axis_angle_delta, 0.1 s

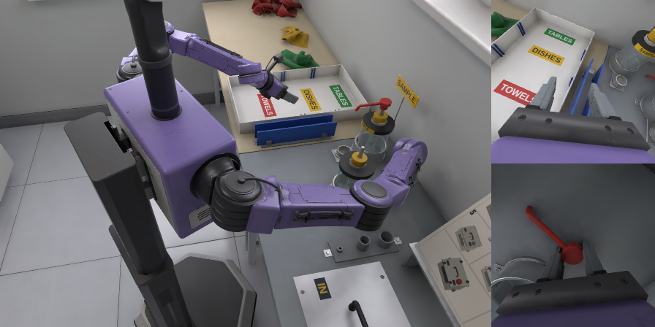R 631 -298 21, 0 0 -100, 20 -98 0, 37. L 575 168 178, 76 -12 -64, -16 -99 0, 62. Base. Camera -161 -609 962, 39 55 -74, 82 -57 0

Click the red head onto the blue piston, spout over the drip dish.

right position: 0.0 0.0 0.0; rotation: 0.60 -0.46 0.65 0.1; gripper: 2.6
base: 0.0 0.0 0.0
